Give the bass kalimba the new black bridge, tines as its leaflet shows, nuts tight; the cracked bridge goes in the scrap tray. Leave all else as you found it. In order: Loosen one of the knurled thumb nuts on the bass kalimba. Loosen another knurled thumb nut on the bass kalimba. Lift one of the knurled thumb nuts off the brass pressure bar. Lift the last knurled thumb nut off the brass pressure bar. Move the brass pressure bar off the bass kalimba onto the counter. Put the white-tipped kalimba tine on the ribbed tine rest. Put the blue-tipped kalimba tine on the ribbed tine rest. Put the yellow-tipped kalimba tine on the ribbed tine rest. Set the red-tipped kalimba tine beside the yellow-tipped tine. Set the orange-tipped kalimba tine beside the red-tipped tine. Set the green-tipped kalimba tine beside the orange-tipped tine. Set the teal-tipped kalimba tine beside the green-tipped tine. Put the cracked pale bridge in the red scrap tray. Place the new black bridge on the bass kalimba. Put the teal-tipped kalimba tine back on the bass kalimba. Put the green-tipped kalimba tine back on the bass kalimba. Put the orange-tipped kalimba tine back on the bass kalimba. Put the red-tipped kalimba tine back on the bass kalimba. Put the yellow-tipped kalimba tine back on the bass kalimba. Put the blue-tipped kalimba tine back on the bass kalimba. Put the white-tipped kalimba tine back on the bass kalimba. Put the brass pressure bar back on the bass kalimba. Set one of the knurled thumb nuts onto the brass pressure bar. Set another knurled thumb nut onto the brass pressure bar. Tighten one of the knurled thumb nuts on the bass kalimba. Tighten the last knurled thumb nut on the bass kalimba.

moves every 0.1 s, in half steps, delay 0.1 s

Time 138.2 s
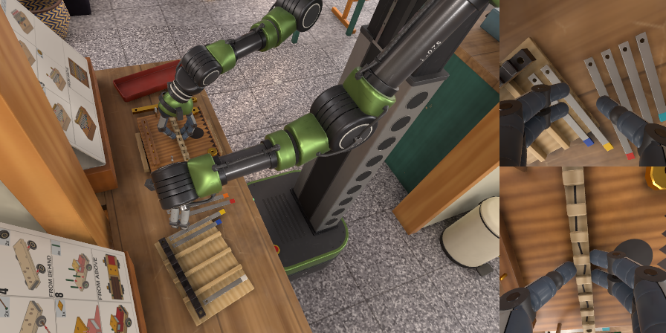C553 R469687410500600500592500538012t500485645i512515647m488515647e548620476 L480690346496600494516506598028t500523646i512478647m488478646e558612363

Ri500490496 L507488423494552501500
L509488424494554501500
L507488423494552501500
L509488424492552501500
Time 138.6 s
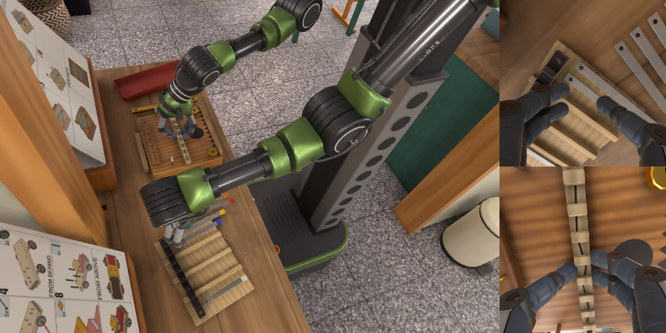C553 R469688410500600500592500538011t500486644i512514646m488514646e548620476 L481688332493599493547510588028t500523646i512478647m488478646e552608357

L507488423492552501500
L509488424492552501500
L508488429494548501500
L506488438494544501500
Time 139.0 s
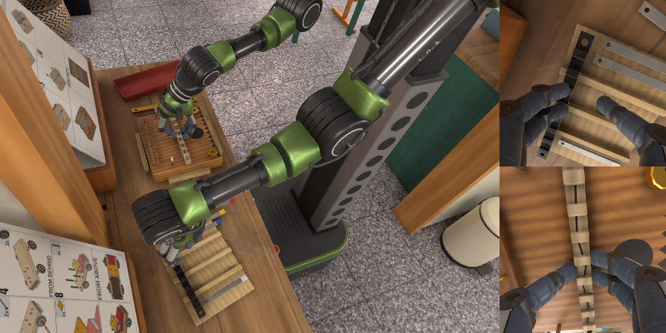C553 R469688410500600500592500538011t500486644i512514646m488514646e548620476 L482687321490599491567513573028t500523646i512478647m488478646e549605353

L506492452496534499500
L506494465496526499500
L504496481
hold
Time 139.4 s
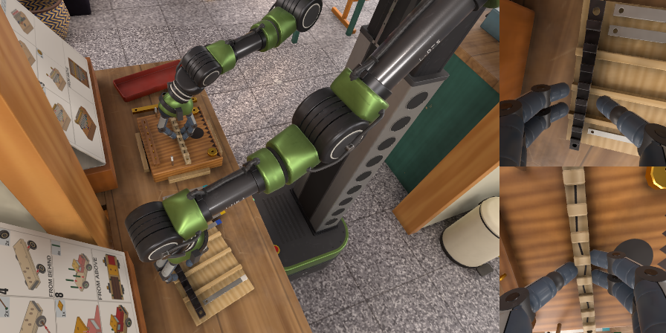C553 R469688410500600500592500538011t500486644i512514646m488514646e548620476 L483686312488599492581515557028t500523646i512478647m488478646e547603349

L501496498
hold
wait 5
R502492501
R502484501
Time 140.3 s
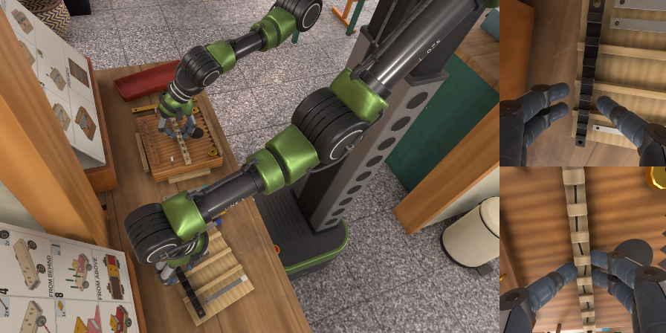C553 R469688410500600500592500538011t500486644i512514646m488514646e548620476 L483685311488599491582515555028t500523646i512478647m488478646e546602349

R502476501
R502470501
R502454501
R500438503
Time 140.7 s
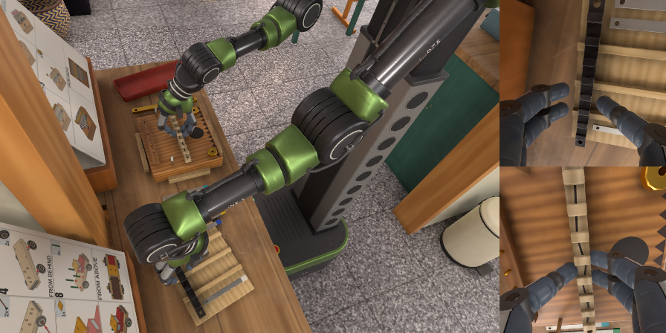C553 R469685410500600500592500538011t500486644i512514646m488514646e548620476 L483685311488599491582515555028t500523646i512478647m488478646e546602349

R498436509500504500500
R496444519500510500500
R488464536500520500500
R481480556500530500500
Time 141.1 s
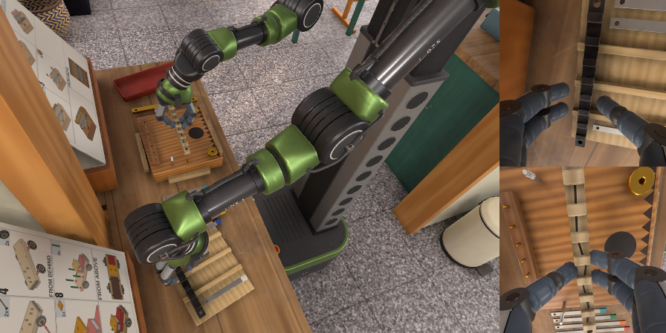C553 R469676411500600500593500537011t500486644i512514646m488514646e549620477 L483685311488599491582515555028t500523646i512478647m488478646e546602349

R473492574500540500500
R469496586501546498500
R467498592500550500500
R466498597503552500500
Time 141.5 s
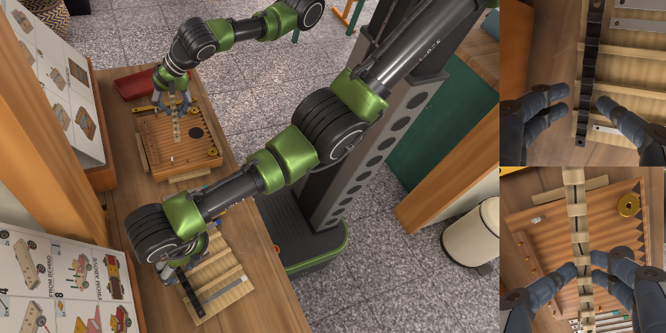C553 R465673421500600500598500519011t500486644i512514646m488514646e550620478 L483685311488599491582515555028t500523646i512478647m488478646e546602349

R466498597502552501500
R464498595502554501500
R466498594502554501500
R464500595502554501500
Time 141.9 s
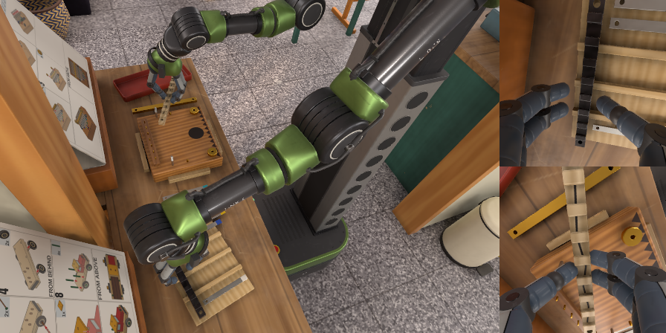C553 R459673436500600500600500491011t500486644i512514646m488514646e551620479 L483685311488599491582515555028t500523646i512478647m488478646e546602349

R464498595502552501500
R466500597500552500500
R466498597500552500500
R467498595500552500500
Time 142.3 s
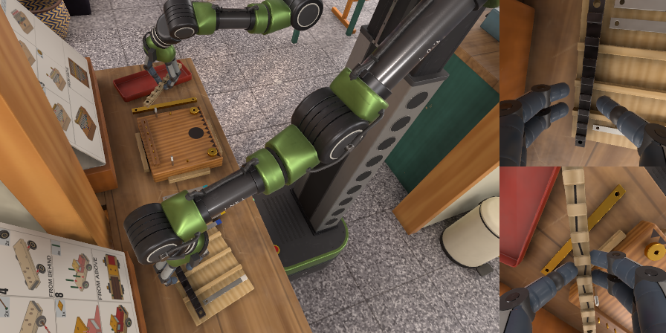C553 R452673452500600500591500459011t500486644i512514646m488514646e548620479 L483685311488599491582515555028t500523646i512478647m488478646e546602349

R464498595503552500500
R466498594503552500500
R467500592503552500500
R467500588502550501500t500510496m500489496
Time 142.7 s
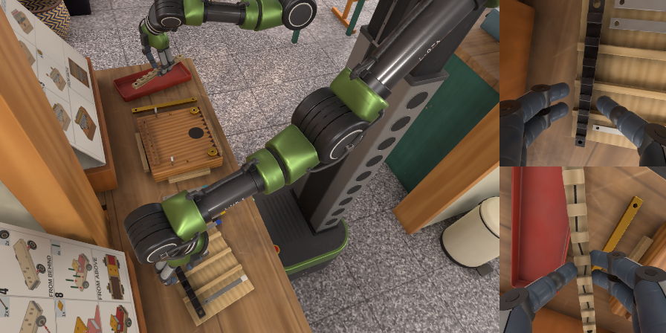C553 R447673465501600500578499438011t500486644i512514646m488514646e544619478 L483685311488599491582515555028t500523646i512478647m488478646e546602349

R474508575502542501500
R480520557502532501500
R490544537502520501500
R495564521
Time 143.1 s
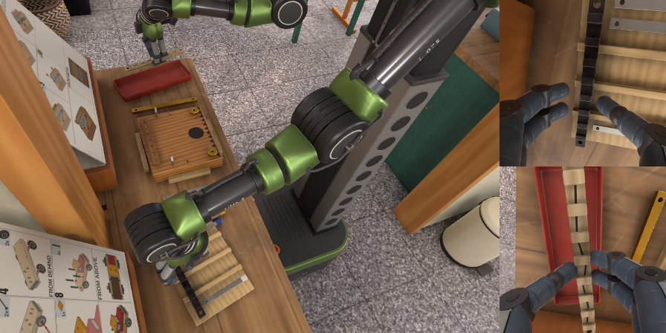C553 R443675477500600500561500421011t500486644i512514646m488514646e539619478 L483685311488599491582515555028t500523646i512478647m488478646e546602349

R500568510
R502560504 L502498501
R502538501500500500500
hold
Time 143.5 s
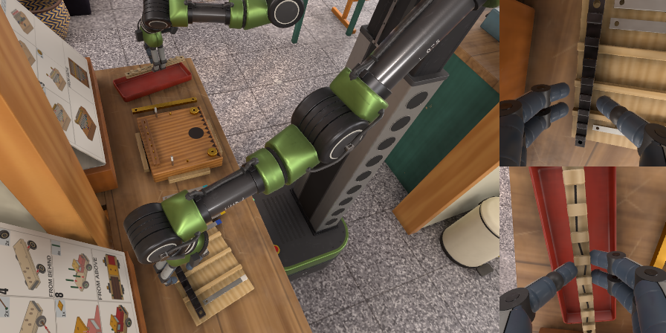C553 R442686480500600500557500418011t500486644i512514646m488514646e537619478 L483685311488599491582515555028t500523646i512478647m488478646e546602349

hold
hold
hold
R494498495
R487498491
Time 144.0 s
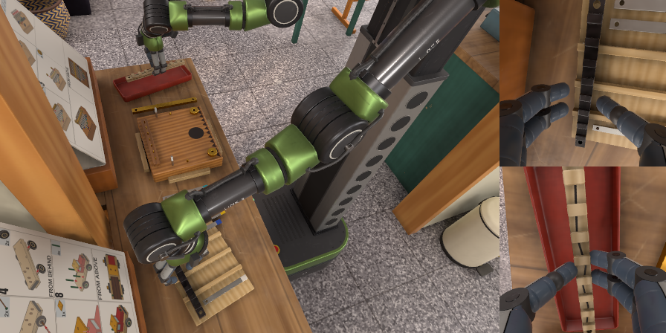C553 R442687480500600500558500418011t500486644i512514646m488514646e537618478 L483685311488599491582515555028t500523646i512478647m488478646e546602349

R481498486
R481498486
R487498491499498502500
R494498495
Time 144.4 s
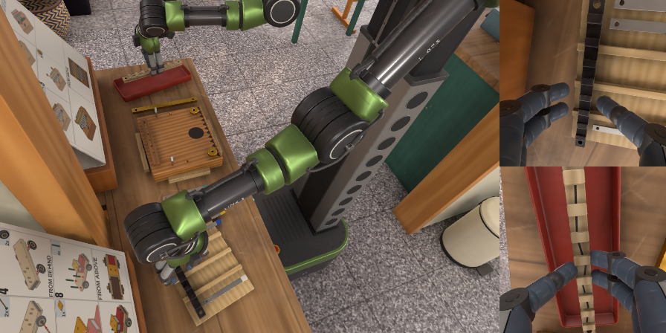C553 R439687478500600500558500418011t500486644i512514646m488514646e534618477 L483685311488599491582515555028t500523646i512478647m488478646e546602349

hold
R500498500500500500500
hold
hold
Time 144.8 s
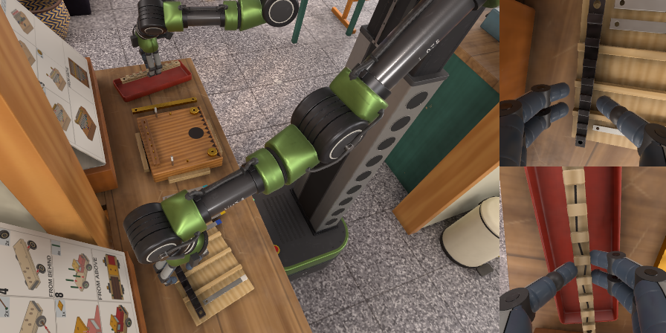C553 R438687478500600500558500419011t500486644i512514646m488514646e533618477 L483685311488599491582515555028t500523646i512478647m488478646e546602349

R502514501
R503528500
R504540501
R503542500
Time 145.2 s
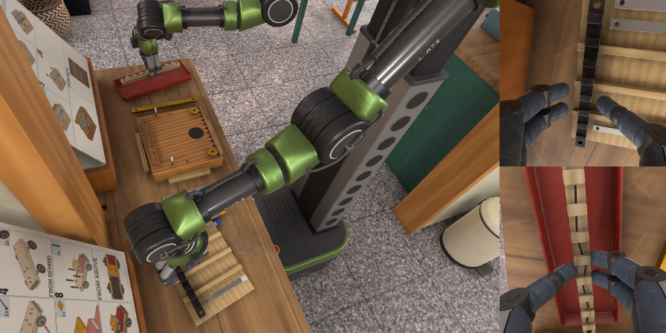C553 R438689477500600500558500419011t500486644i512514646m488514646e532618477 L483685311488599491582515555028t500523646i512478647m488478646e546602349

R503540502
R502536501
R502524501
hold
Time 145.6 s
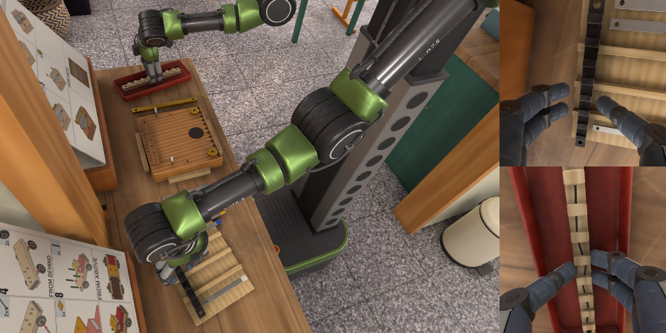C553 R438695477500600500558500419011t500486644i512514646m488514646e531617477 L483685311488599491582515555028t500523646i512478647m488478646e546602349

hold
hold
hold
Rt500505498i500495498m500494498 L503508502500500503500
Rt500501500i500500501m500500501 L503520502500502503500
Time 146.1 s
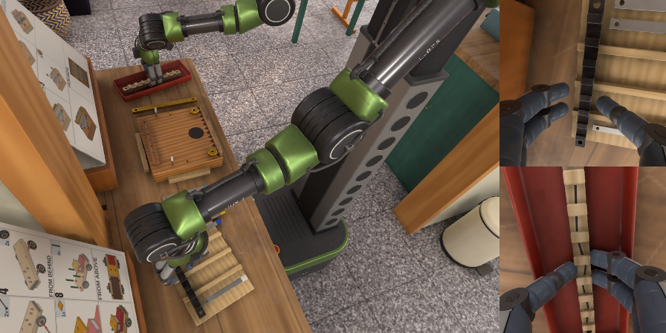C553 R438697477500600500558500419011t500486644i512514646m488514646e530617477 L483685311488599491582515555028t500523646i512478647m488478646e546602349

Rt500499500i500502500m500502500 L503530502
R502496501t500498500i500503500m500503500 L502532501
R503486500t500497500i500504500m500504500 L502532501
R501466498500502500500t500494500i500506500m500506500 L502528501t500496500i500504500m500504500
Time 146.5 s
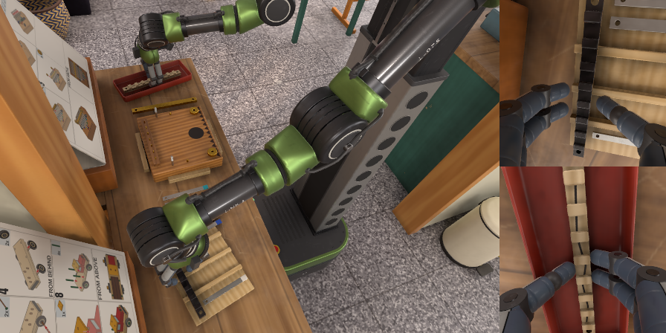C553 R438697477500600500558500419016t500484645i512516647m488516647e530617477 L483690311486599492583516554028t500523646i512478647m488478646e545602348

R502440491500508500500 L503518502t500495500i500505500m500505500
R501418481500514500500t500496500 Lt500495500i500505500
R500398470500520500500 L504502501t500495500i500505500m500505500
R500388463500526500500 Lt500495500i500505500m500505500
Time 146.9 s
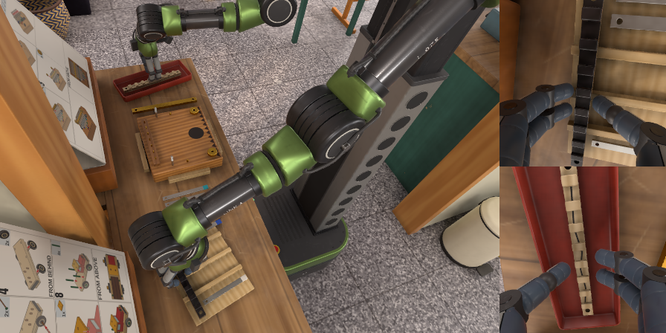C553 R438688476500600500554500416026t500478645i512522647m488521647e532617477 L483693311486599492583516554019t500518645i512483647m488483646e544600347

R498390462500526500500t500499501 Lt500495500i500505500m500505500
R499400464498526499500 Lt500499500i500506500m500502500
R500420470500520497500t500499500 Lt500496498i500503499m500503499
R501440478500514497500 Lt500491496i500507497m500506497
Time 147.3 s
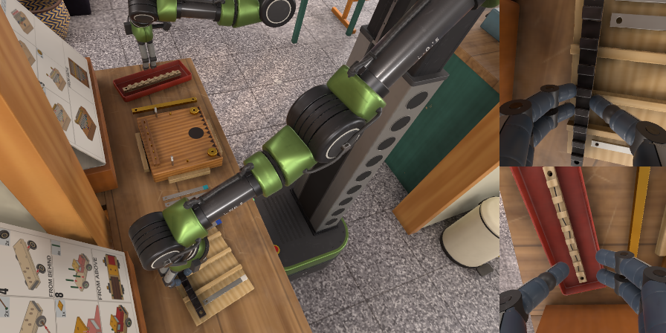C553 R437671470499600500542500409028t500477646i512522647m488522647e530617475 L483693311486599492583516554013t500516646i512486648m488485647e544600347

R502464487 Lt500486494i500509495m500509496
R502482494500504500500
R501492498 Li500509496m500509497
hold
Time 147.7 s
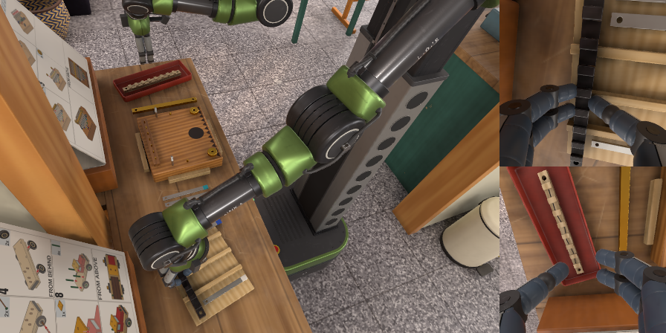C553 R437666468500600500538500407028t500477645i512522647m488522647e528616474 L483693311486599492583516554011t500514645i512486646m488486646e544600347

Li500510497
hold
L502496501
L502486501496500505500
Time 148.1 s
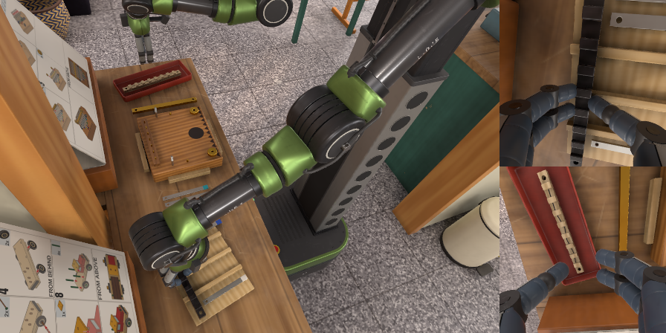C553 R437665468500600500538500407028t500477645i512522647m488522647e528616474 L483693311486599492583516554011t500514645i512486647m488486646e544600347

L502470501492500511500
L505450504487500521500
L506430505483500527500
L506420512478500533500
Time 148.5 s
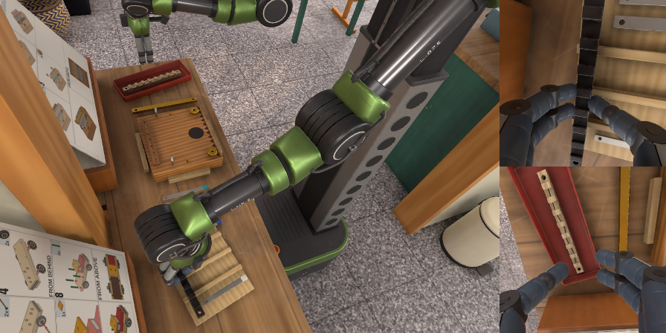C553 R437666467500600500538500407028t500477645i512522647m488522647e528616474 L483689311480597487581523553011t500514645i512486647m488486646e549604351

L505420521477500535500
L502430541480502530500
L499444562486502522500
L495464591492504514500
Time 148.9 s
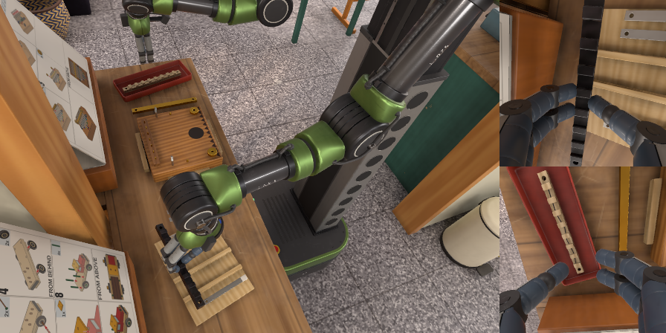C553 R437665468500600500538500407028t500477645i512522647m488522647e528616474 L483677314464590477576543549011t500514645i512486647m488486646e563613360

L491480617495506506500
L487492635498506503500
L488498645499506502500
L488500648502506501500
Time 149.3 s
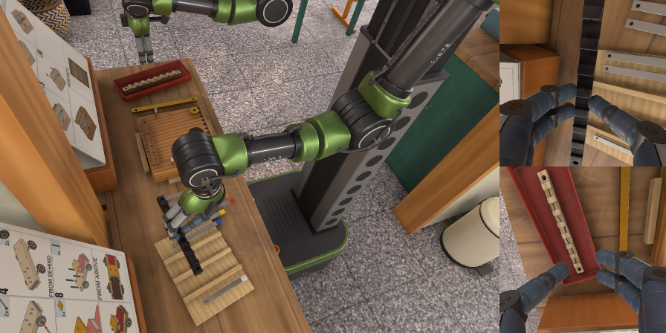C553 R437666468500600500538500407028t500477645i512522647m488522647e528616474 L481673332460588475575548546011t500514645i512486647m488486646e570617368

L488502648502506501500
L489500646502508501500
L489502646
L488500648502508501500
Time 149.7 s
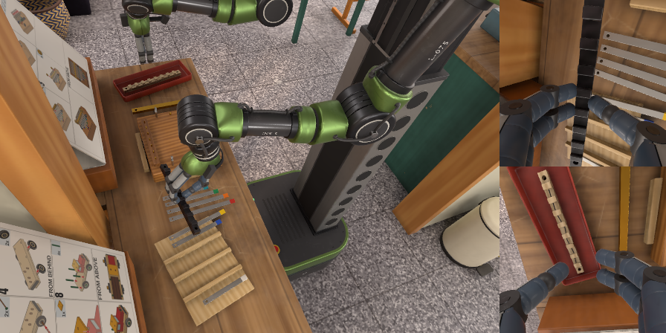C553 R437665468500600500538500407028t500477645i512522647m488522647e528616474 L478674355459588476576548543011t500514645i512486647m488486646e573618374

L486502647
L486500647502508501500
L489500646
L489500646502508501500
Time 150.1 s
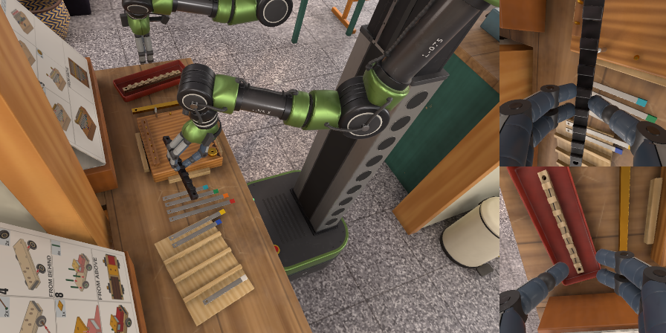C553 R437666468500600500538500407028t500477645i512522647m488522647e528616474 L476674378458588478578548541011t500514645i512486647m488486646e573618378

L489502639
L488506620504508495500
L486514597507506488500
L484524573512508474500
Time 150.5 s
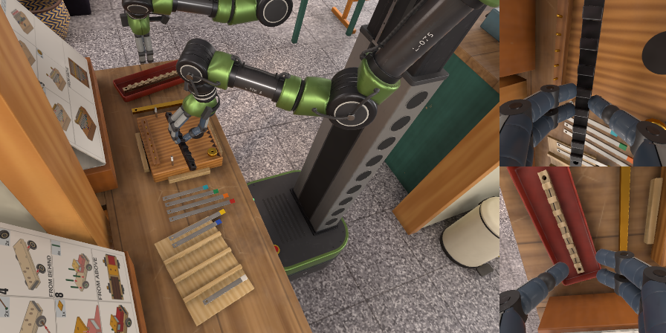C553 R437666468500600500538500407028t500477645i512522647m488522647e528616474 L474675399458588479579547538011t500514645i512486647m488486646e568616383

L482530551516508465500
L481532536518508461500
L484530525517506463500
L489524519514506471500
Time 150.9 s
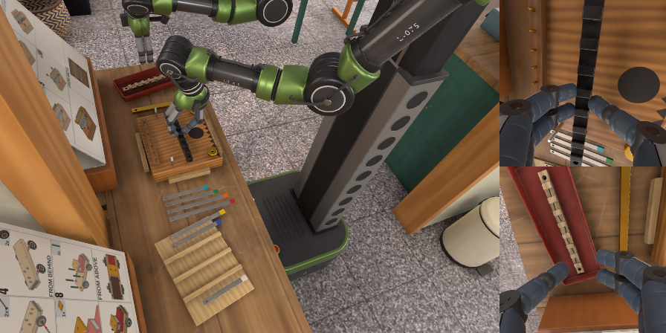C553 R437666468500600500538500407028t500477645i512522647m488522647e527616474 L471680408473596488588530538011t500514645i512486647m488486646e556612387

L492516514511504478500
L497508508507502488500
hold
hold
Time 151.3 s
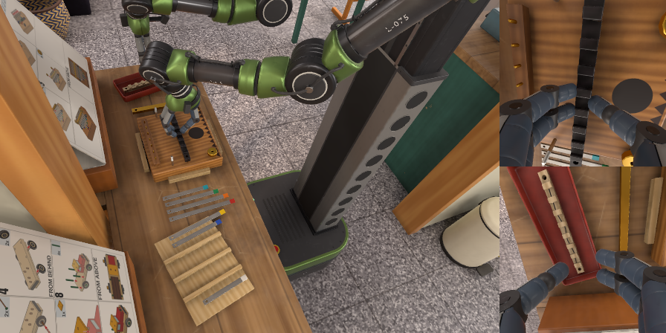C553 R437666468500600500538500407028t500477645i512522647m488522647e528616474 L469683410485599494591517537011t500514645i512486647m488486646e545606389

L503498500
hold
hold
hold
hold
L504498498
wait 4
L503502500
L503506502501500498500
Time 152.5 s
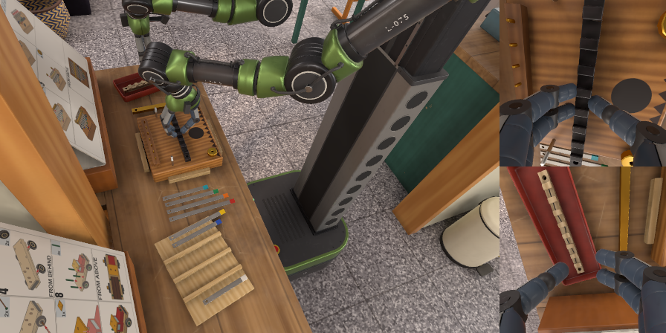C553 R437666468500600500538500407028t500477645i512522647m488522647e528616474 L469683410485599494591516538011t500514645i512486647m488486646e544605389

L503508502
L503510502
L503510500t500489496i500511495m500510496
L503510500
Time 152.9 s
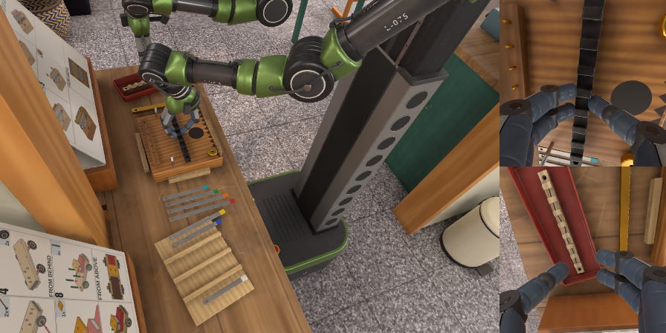C553 R437666468500600500538500407028t500477645i512522647m488522647e528616474 L469685411486599494591515538011t500514645i512486647m488486646e543605389

L503510500
L503510500
hold
hold
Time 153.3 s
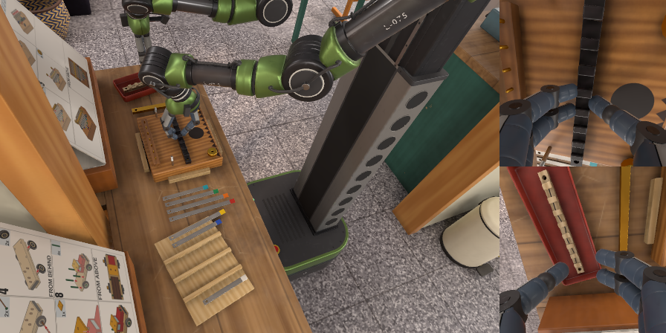C553 R437666468500600500538500407028t500477645i512522647m488522647e528616474 L469687411486599494591515538011t500515645i512487646m488487646e543604389

hold
hold
Lt500494498i500505499m500505499
Lt500501500i500501500m500501500
Lt500502500i500499500m500499500
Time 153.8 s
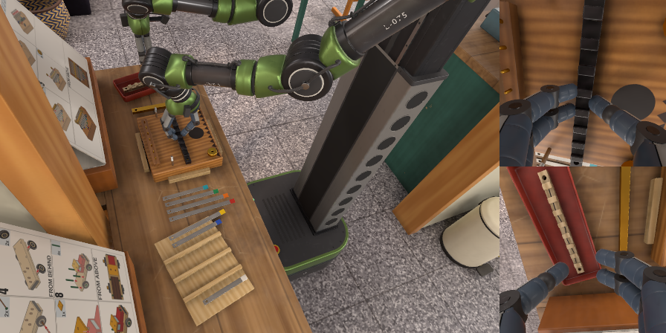C553 R437666468500600500538500407028t500477645i512522647m488522647e528616474 L469687411486599494591515538011t500515645i512486646m488486646e542604389

L504500498t500503500i500498500m500497500
Lt500503500i500496500m500496500
Lt500506500i500493500m500494500
Lt500506500m500495500
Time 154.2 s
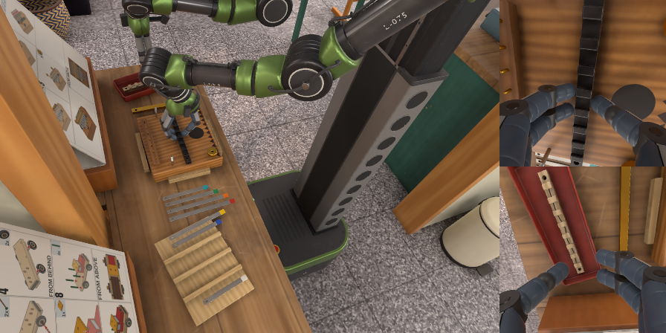C553 R437666468500600500538500407028t500477645i512522647m488522647e528616474 L469687411486599494591515538018t500518645i512483647m488483646e542604389

Lt500506500m500496500
L503500500t500505500
Lt500504501
hold
Lt500503501
L504490498t500503501
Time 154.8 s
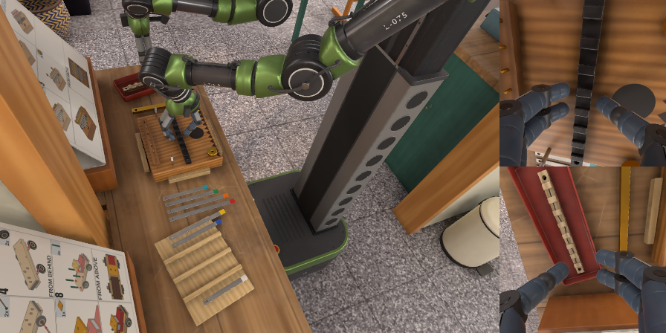C553 R437666468500600500538500407028t500477645i512522647m488522647e528616474 L469687411486599494591515538028t500523645i512478647m488478646e542604389

L504474495
L504462491500492500500
L505460484501482498500t500499500
L509466474501470498500t500491500i500508500m500508500
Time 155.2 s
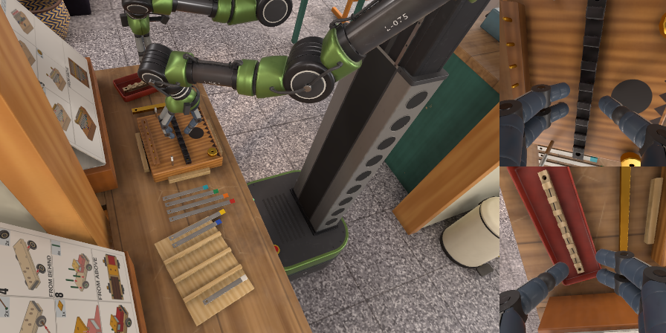C553 R437666468500600500538500407028t500477645i512522647m488522647e528616474 L470683410486599494591515539030t500526646i512478647m488478646e543605389

L510470463502458497500t500487500i500511500m500511500
L512474457502452497500t500490500i500507500m500507500
L511474451504448495500t500495498i500504499m500503499
L511474451505448496500t500496500i500503500m500503500
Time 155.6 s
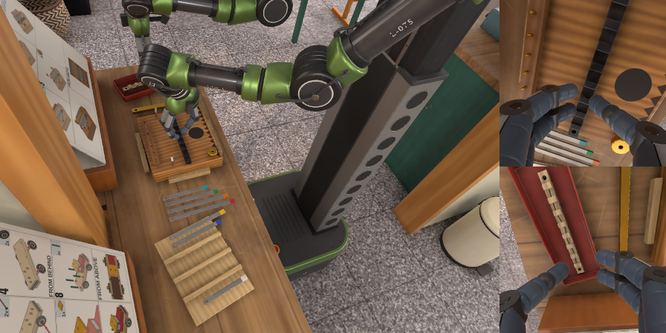C553 R437666468500600500538500407028t500477645i512522647m488522647e528616474 L471679405489599492580513558011t500515646i512487647m488487647e547607386

L512474449505446496500t500495498i500503499m500503499
L512476449502446497500t500491497i500506498m500507498
L514480451502446497500t500500501i500501500m500501500
L514484451504448498500t500499500i500502500m500501500
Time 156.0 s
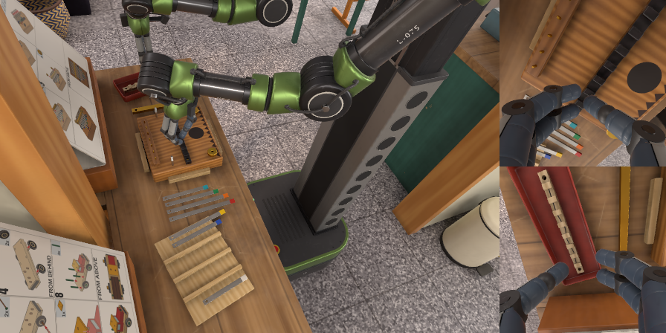C553 R437666468500600500538500407028t500477645i512522647m488522647e528616474 L473675396494599492558510581000t500508643i512491645m488491645e552610380

L514488451504448498500t500504502i500497501m500497501
L512492449506448499500i500499501m500499501
L511496451506446499500
L513500452506446499500
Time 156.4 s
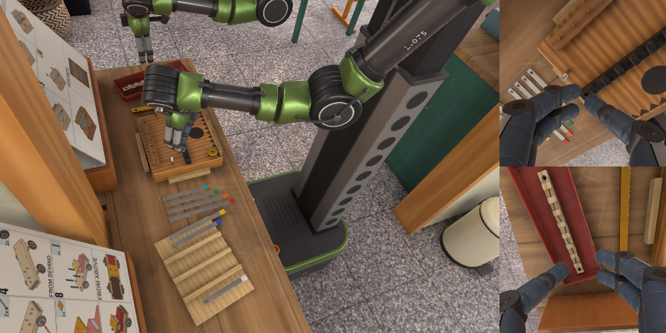C553 R437666468500600500538500407028t500477645i512522647m488522647e528616474 L474673388497600493532507594005t500511645i512489647m488489646e557613377

L512504454506446499500
L513514452506448499500
L514528451506448499500
L515544449506448499500
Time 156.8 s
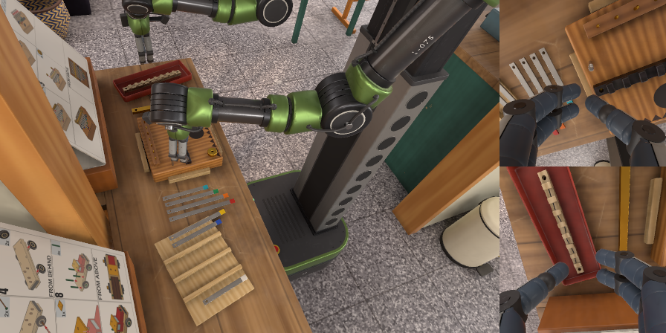C553 R437666468500600500538500407028t500477645i512522647m488522647e528616474 L476674382499600496508504600005t500511645i512489647m488489647e561614375

L515556449504448501500
L514562451504448501500
L513562455503452502500
L510552463503460502500
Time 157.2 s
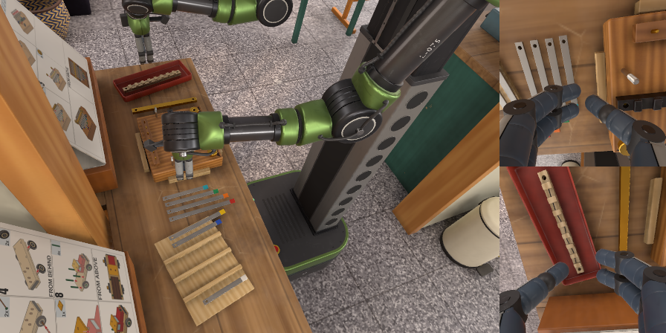C553 R437666468500600500538500407028t500477645i512522647m488522647e528616474 L478683374501600499479501598005t500511645i512489647m488489647e565616373

L509540472502470501500
L506526482502480501500
hold
hold
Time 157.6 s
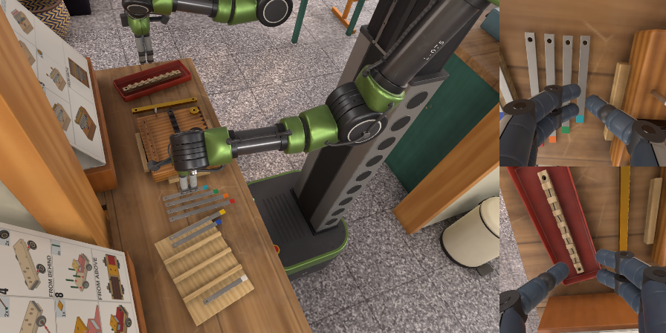C553 R437665468500600500538500407028t500477645i512522647m488522647e528616474 L479690370500600500463500593005t500511645i512489647m488490647e568616372

hold
hold
L503510500
L503522500
L501532498
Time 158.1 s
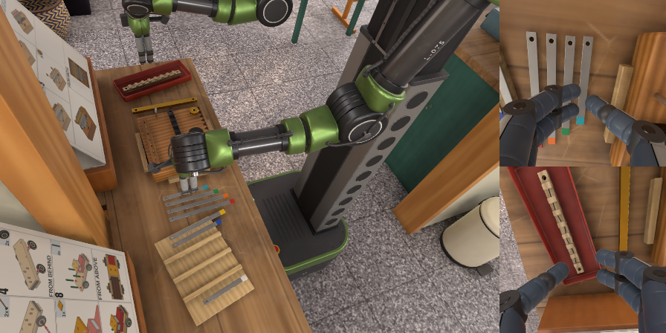C553 R437665468500600500538500407028t500477645i512522647m488522647e528616474 L479690370500600500462500593005t500511645i512489647m488490647e568616372

L501534498500498500500
L500532500
L502528501
L502520501
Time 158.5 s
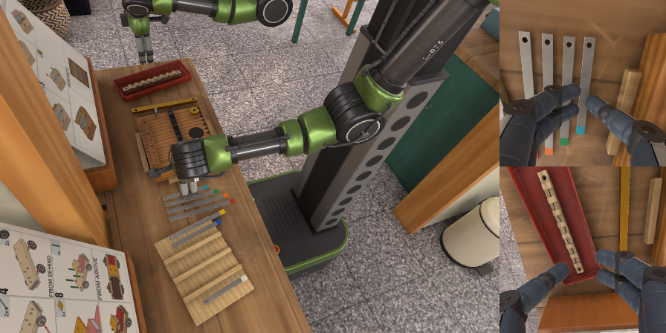C553 R437666468500600500538500407028t500477645i512522647m488522647e528616474 L479695369500600500462500592005t500511645i512489647m488490647e567616371

L503510500499500502500
hold
Lt500496500i500504500m500504500
Lt500495500i500505500m500505500
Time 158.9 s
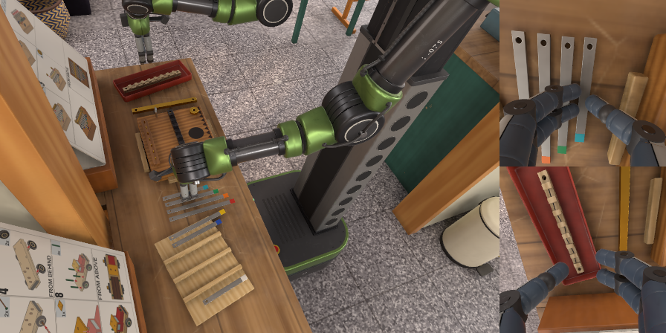C553 R437665468500600500538500407028t500477645i512522647m488522647e528616474 L479698369500600500462500592004t500511645i512490647m488490646e566616371

Li500505500m500505500
Lt500498499i500502499m500502499
Lt500495498i500505498m500505498
Lt500493497i500506498m500506498
